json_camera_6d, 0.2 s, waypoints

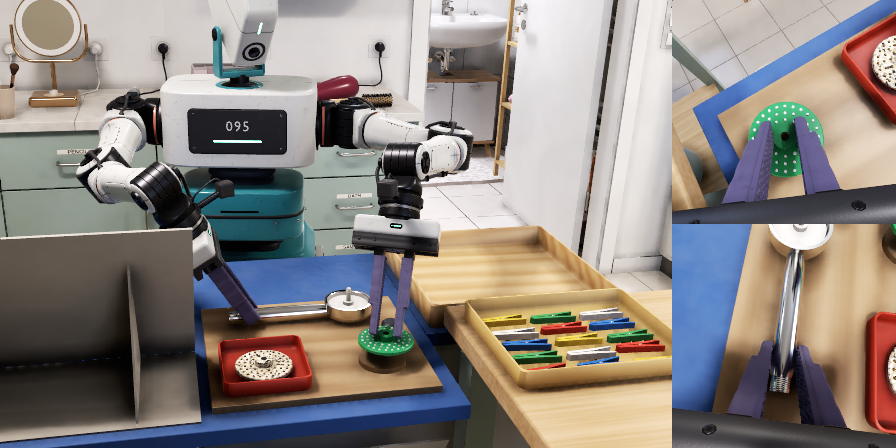R -142 143 1312, 50 77 40, 21 35 -91, 25. L 75 155 1198, -13 97 -19, -98 -9 19, 24. Base. Camera 634, 2 -94 -35
{"right": {"position": [-0.142, 0.143, 1.312], "rotation": [0.841, -0.541, -0.015, 0.207, 0.347, -0.915], "gripper": 0.025}, "left": {"position": [0.075, 0.155, 1.198], "rotation": [-0.165, -0.212, -0.963, -0.978, -0.091, 0.187], "gripper": 0.024}, "base": [0.000, 0.000, 0.000]}

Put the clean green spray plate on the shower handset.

{"right": {"position": [-0.142, 0.145, 1.313], "rotation": [0.843, -0.538, -0.016, 0.205, 0.348, -0.915], "gripper": 0.000}, "left": {"position": [0.070, 0.118, 1.200], "rotation": [-0.158, -0.211, -0.965, -0.980, -0.088, 0.179], "gripper": 0.000}, "base": [0.000, 0.000, 0.000]}
